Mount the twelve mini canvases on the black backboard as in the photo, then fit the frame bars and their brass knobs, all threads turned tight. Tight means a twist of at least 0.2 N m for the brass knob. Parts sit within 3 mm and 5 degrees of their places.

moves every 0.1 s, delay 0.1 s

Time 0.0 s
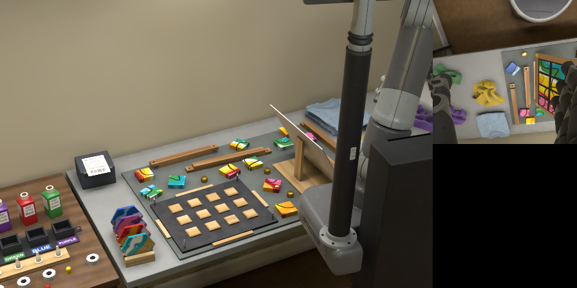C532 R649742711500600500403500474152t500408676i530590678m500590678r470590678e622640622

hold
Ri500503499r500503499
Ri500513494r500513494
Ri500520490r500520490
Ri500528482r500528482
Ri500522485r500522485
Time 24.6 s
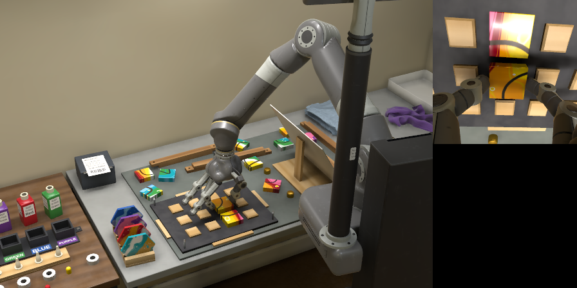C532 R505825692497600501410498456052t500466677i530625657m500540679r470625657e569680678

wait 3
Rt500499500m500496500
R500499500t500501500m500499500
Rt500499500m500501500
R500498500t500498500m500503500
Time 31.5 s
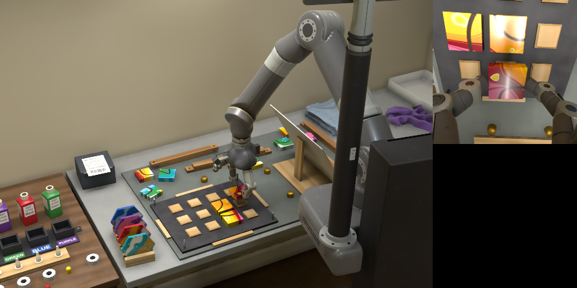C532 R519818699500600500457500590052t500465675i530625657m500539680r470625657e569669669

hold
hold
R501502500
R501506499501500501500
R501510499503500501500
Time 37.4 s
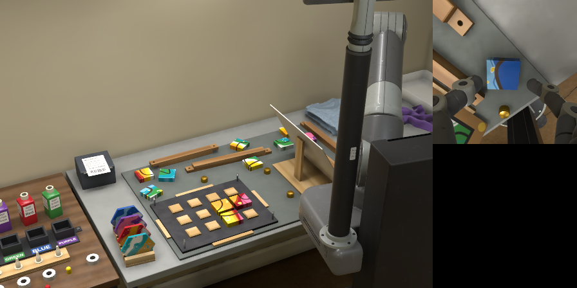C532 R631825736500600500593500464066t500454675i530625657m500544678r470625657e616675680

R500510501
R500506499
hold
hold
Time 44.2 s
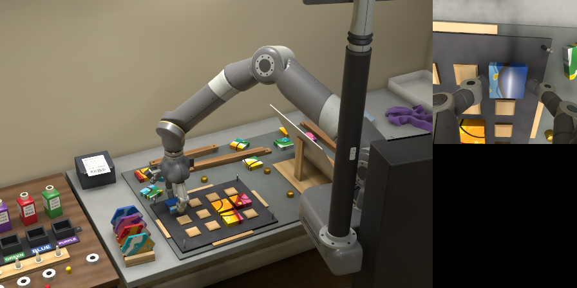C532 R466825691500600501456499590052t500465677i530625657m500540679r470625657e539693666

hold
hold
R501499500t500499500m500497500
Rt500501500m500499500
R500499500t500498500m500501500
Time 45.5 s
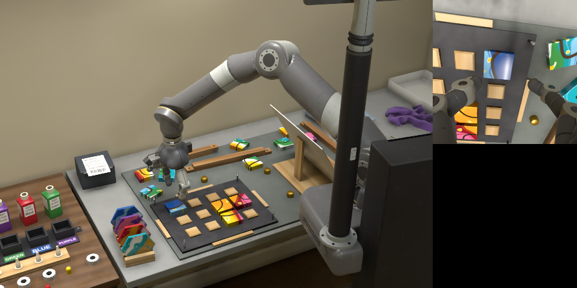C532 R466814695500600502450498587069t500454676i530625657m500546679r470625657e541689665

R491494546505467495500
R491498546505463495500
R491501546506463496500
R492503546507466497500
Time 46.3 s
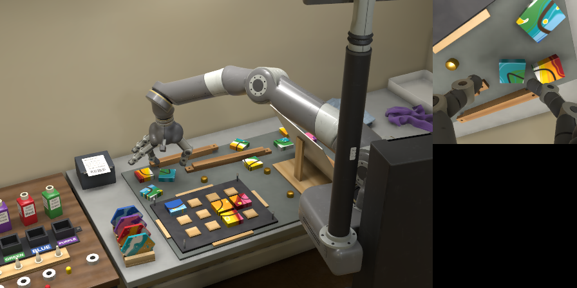C532 R459814736503598519400501510067t500454676i530625657m500544679r470625657e536712672

R499514507
R499508503
R500502501501500501500
R500500500
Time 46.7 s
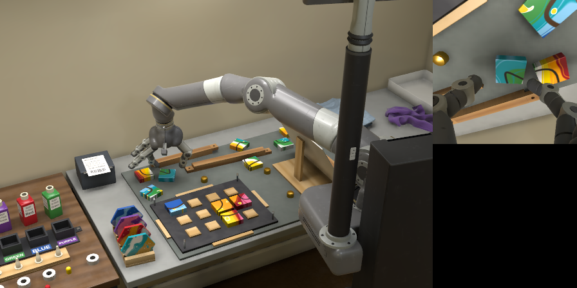C532 R458819739502598520400501507067t500454676i530625657m500544679r470625657e534719672

hold
R500501500
R500505501
R499509503
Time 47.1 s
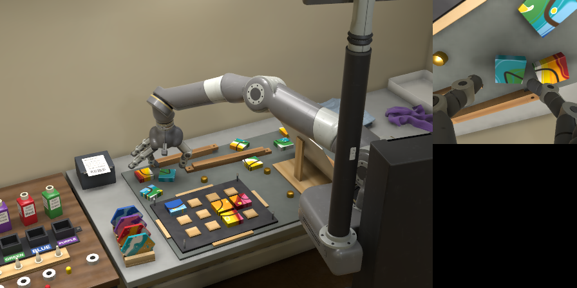C532 R458819739501598521400500507067t500454676i530625657m500544679r470625657e535719672

R498513505
R498516505
R499516504
R500512503
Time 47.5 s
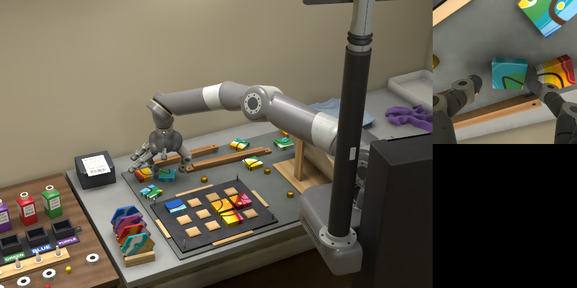C532 R458825741502598520400500507067t500454676i530625657m500544679r470625657e533726672

R500508501
R500505500
R502501500
R505500500
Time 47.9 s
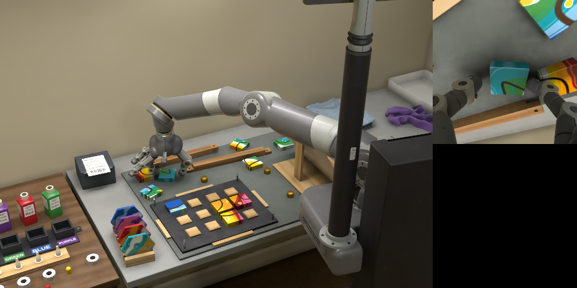C532 R458829741501598521400500507067t500454676i530625657m500544678r470625657e532730672

R507500500
R508500499
R507499499
R505499500
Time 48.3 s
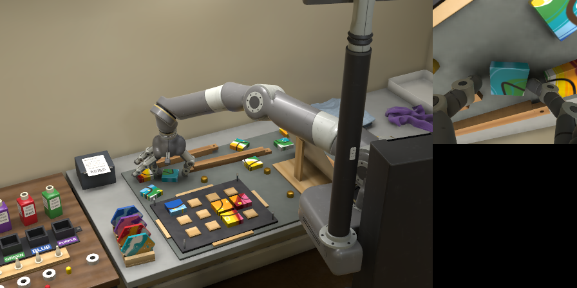C532 R460829741501598521400500507067t500454676i530625657m500544678r470625657e535726673

hold
R500500500
R498501500
R498502500
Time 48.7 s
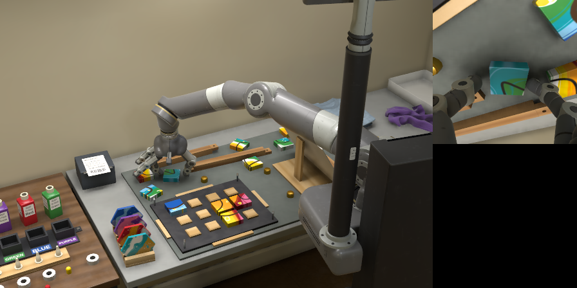C532 R461829741501598521400500507067t500454676i530625657m500544678r470625657e535724674

R500502500
R501502500
R500502500
hold
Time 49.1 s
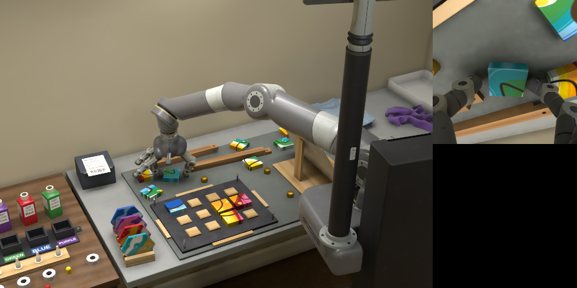C532 R461830741501598521400500507067t500454676i530625657m500544678r470625657e535725674

hold
hold
Rt500510500m500493500
hold
Rm500493500
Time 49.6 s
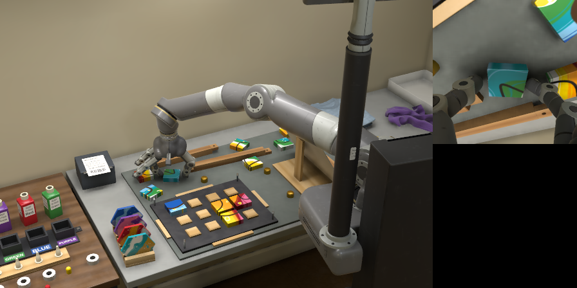C532 R461830741501598521400500507061t500457676i530625657m500541679r470625657e535726674

Rm500493500
Rt500503500m500493500
Rt500505500
Rt500507499
Rt500508499
Rt500509498
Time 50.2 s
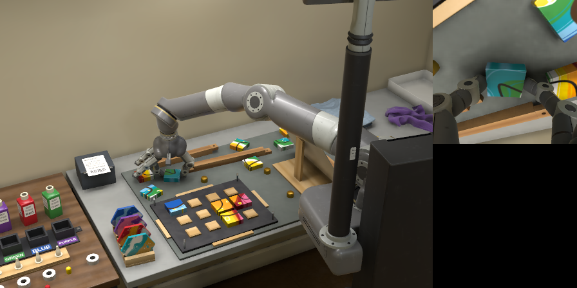C532 R461830741501598521400500507052t500462676i530625657m500537679r470625657e535726674

Rt500510498
hold
hold
R501492498e505493504
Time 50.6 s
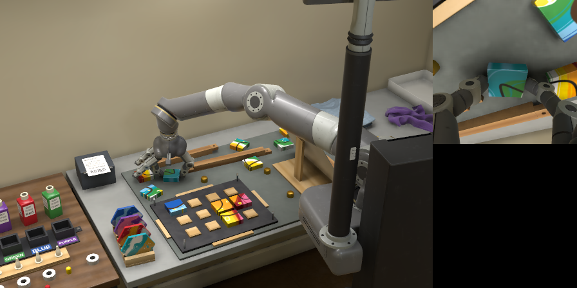C532 R461830741501598521400500507051t500464676i530625657m500539680r470625657e535726674

R501483495e505483503
R501473492500503500500
R501468486500508500500
R503470477500520500500
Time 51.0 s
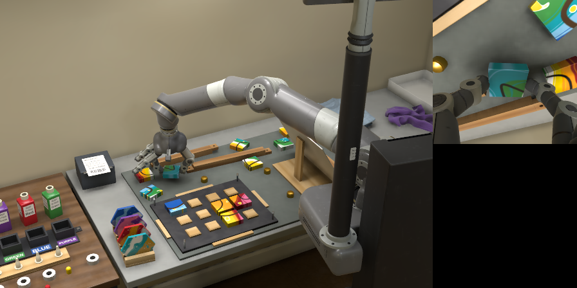C532 R461823739502598521400500508051t500465676i530625657m500540680r470625657e537719674

R505477469500531500500
R505485468500537500500
R505492470499540499500
R506495473499541499500
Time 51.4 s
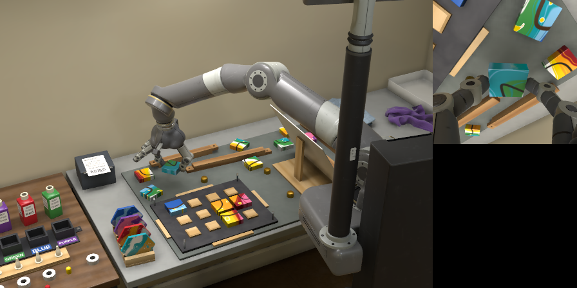C532 R463813727509598519413499549051t500465676i530625657m500540680r470625657e535706669

R505497473499540500500
R505498472500540500500e496497494
R506499472500540499500
R505499472499540500500
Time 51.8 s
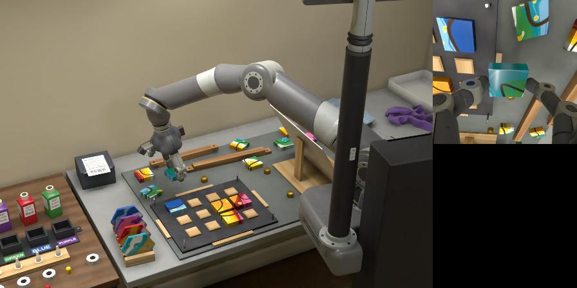C532 R465811714518598509459499591051t500465676i530625657m500540680r470625657e532703664

R505499472499540500500
R507500473500540500500
R506500474500540500500
R506500473499540500500
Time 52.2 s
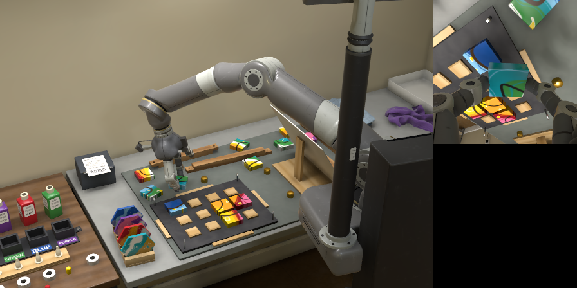C532 R467811703521598498513499599051t500465676i530625657m500540680r470625657e532699662

R506501472499539500500
R507502470500538500500e509480497
R507504468500535500500
R507508469500527500500
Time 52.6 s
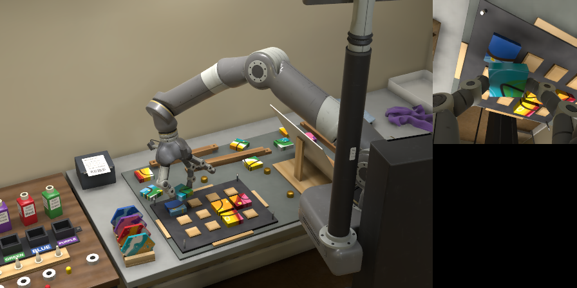C532 R470812688514598486573499568051t500465676i530625657m500540680r470625657e535691660

R506513473500518500500
R504516483499508500500
R502515494499502500500
R500509499
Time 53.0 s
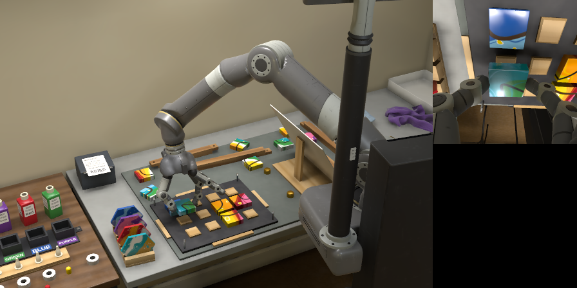C532 R473817677510598482590499544051t500465676i530625657m500540680r470625657e536687658

hold
hold
hold
R500503500
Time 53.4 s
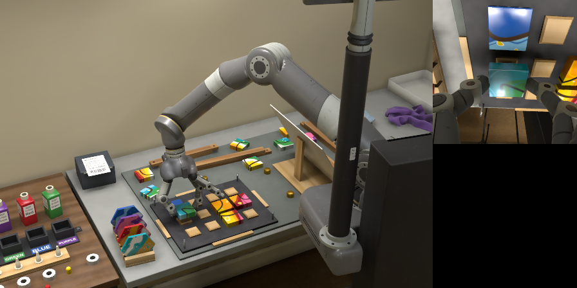C532 R473819677509598481590500544051t500465676i530625657m500540680r470625657e535688658

R500506500501500499500
R499510501501500498500
R499512501501499498500
R500512500
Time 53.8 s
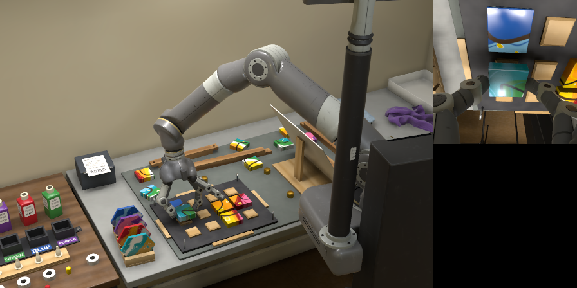C532 R472822677511598482590498544051t500465676i530625657m500540680r470625657e533690658

R500509500
R500506500
R500504500
hold
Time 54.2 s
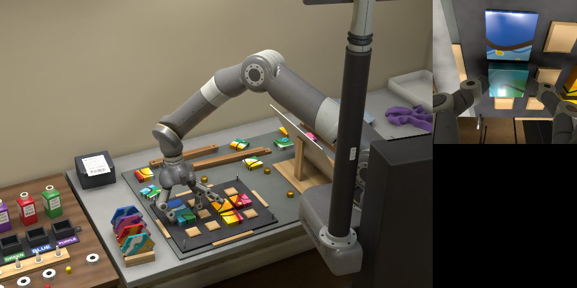C532 R472826677512598483589497545051t500466676i530625657m500540680r470625657e532694658

hold
hold
Rt500499500m500496499
R500499500t500501500m500500501
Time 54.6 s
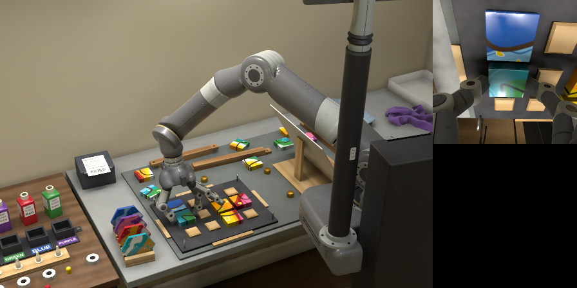C532 R472827677512598483590497544051t500465676i530625657m500540680r470625657e531694658

Rt500499500m500502500
R500498500t500498500m500503500
R500495500t500496500m500504499
R500489500t500490500m500506499
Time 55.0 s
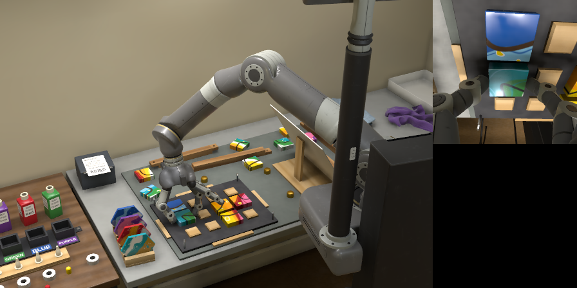C532 R472826677512598483590497544055t500464676i530625657m500542680r470625657e532694658

R499481502m500503499
R497474507501500500500m500500499
R490474518504500502500m500498499
R483477529508500504500
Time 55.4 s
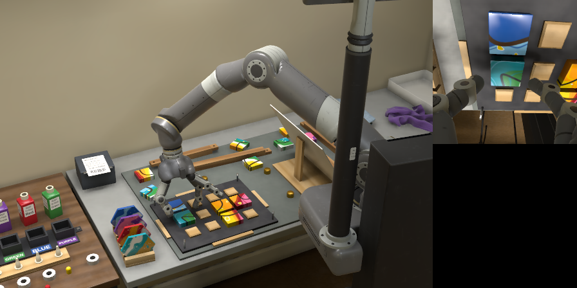C532 R471818678512598483590497544067t500456676i530625657m500546679r470625657e533689657

R478485538514500507500e501494496
R475492544519500511500
R474496547522500512500
R473499548523500513500
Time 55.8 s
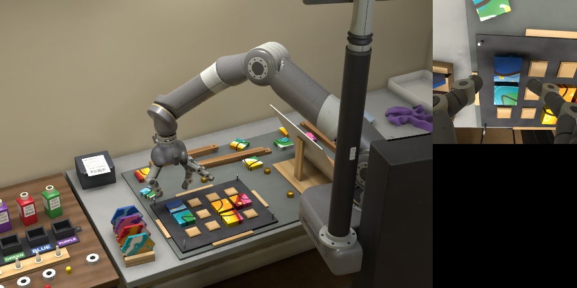C532 R462812695501600503590498544067t500454676i530625657m500545678r470625657e533687655

R472502547523499513500
R473505547523500513500
R474507545521500512500
R476510541518500510500
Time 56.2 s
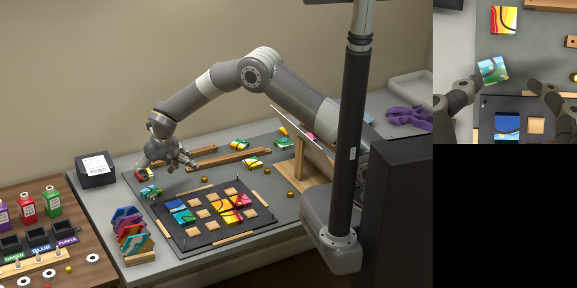C532 R450812717484592536590499544067t500454676i530625657m500545678r470625657e527690648

R481515533513500507500
R486518525507499504500
R491517517504499502500
R495514511502500501500
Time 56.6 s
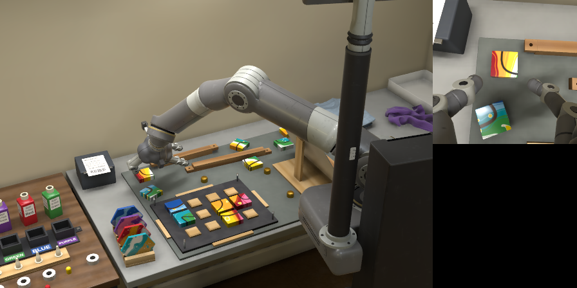C532 R441818732475582551590500544067t500454676i530625657m500545678r470625657e520702646

R497508504
hold
hold
hold
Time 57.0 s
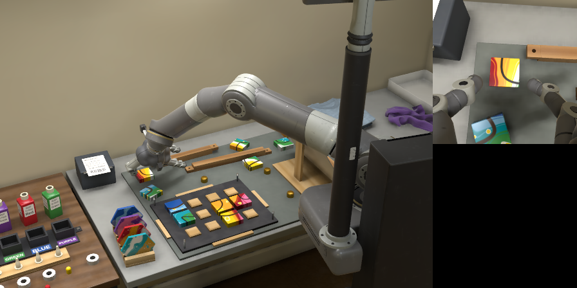C532 R439821735474581553590500544067t500454676i530625657m500545678r470625657e519708647

R499504502
R498509505
R497514508
R495515510
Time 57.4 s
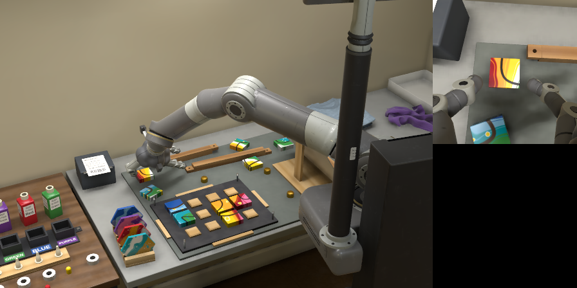C532 R439823736474581553590500544067t500454676i530625657m500545678r470625657e519710648

R495514509
R496512508
R498508505
R499504503
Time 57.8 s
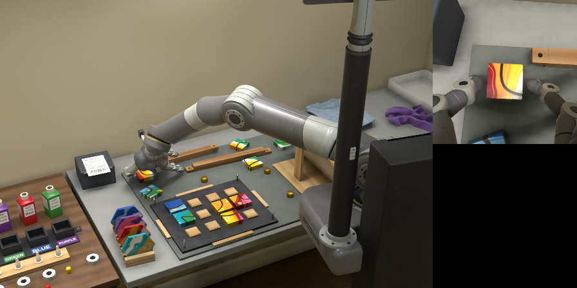C532 R437830740474581553590500544067t500454676i530625657m500545678r470625657e519719652

hold
R500501501t500499500
hold
Rm500499500
Rt500511500m500492500
Rm500493500
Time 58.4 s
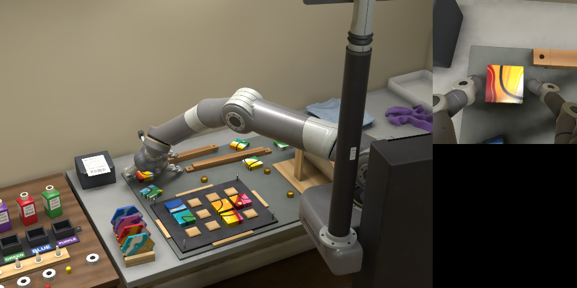C532 R436831741474581553590500544067t500454676i530625657m500544678r470625657e519721653

Rm500495500
Rm500498500
Rm500498500
Rm500497500
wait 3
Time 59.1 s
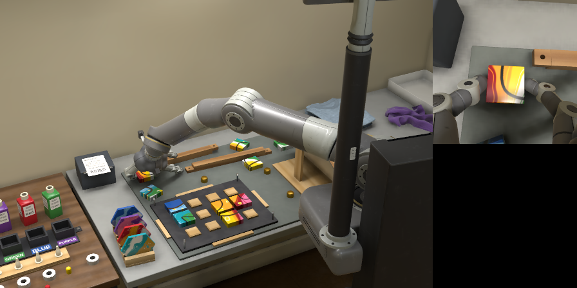C532 R436831741474581553590500544053t500462676i530625657m500539679r470625657e519721652

hold
R504495496
R508487492e501478495
R512476490500499500500e505465495
R517470490500495500500
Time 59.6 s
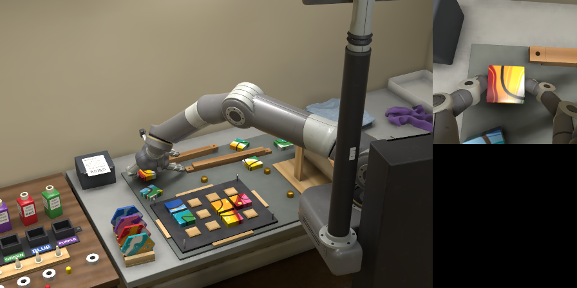C532 R439827739474581553590500544053t500463676i530625657m500539679r470625657e519716651

R525469492500485500500
R530470492499475499500
R527476494499474499500
R518484496499478500500
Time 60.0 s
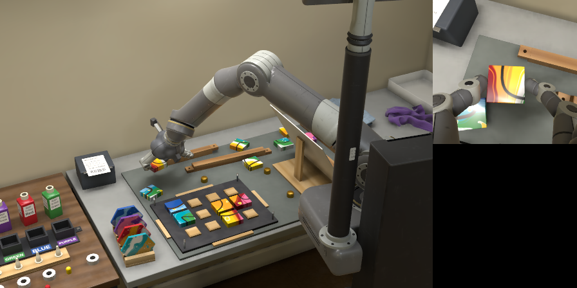C532 R450814735461581544575499566053t500463676i530625657m500539679r470625657e529694655

R513491495499480500500e546489539
R512491497499480500500e549495540
R514491498499480501500e553503543
R514492498499480501500e555510542
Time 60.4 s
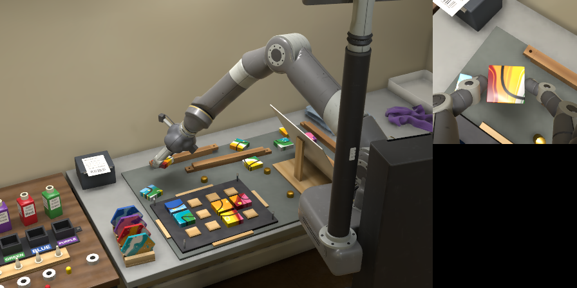C532 R455810732451581532554499584053t500463676i530625657m500539679r470625657e549686670

R512492498499480501500e554516539
R512492498499480500500e551521535
R515492498499478500500e552528533
R518492497499474501500e553535531
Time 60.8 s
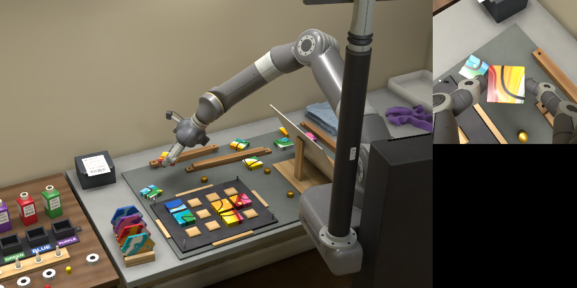C532 R461806730444581514523499597053t500463676i530625657m500539679r470625657e571691685

R519491498499471501500
R520491498499470501500
R520493497498470501500
R521495497498470500500
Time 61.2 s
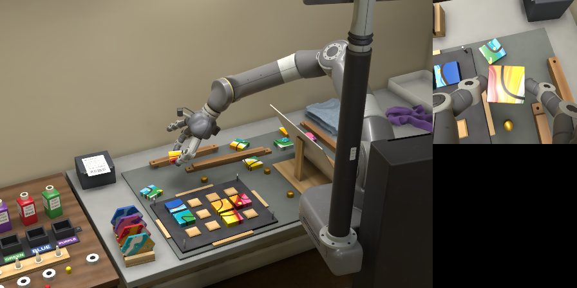C532 R470802728443581489479499598053t500463676i530624657m500539679r470625657e590705696

R522497496499468500500
R522497495499467500500
R523498495498466500500
R523500495499465500500
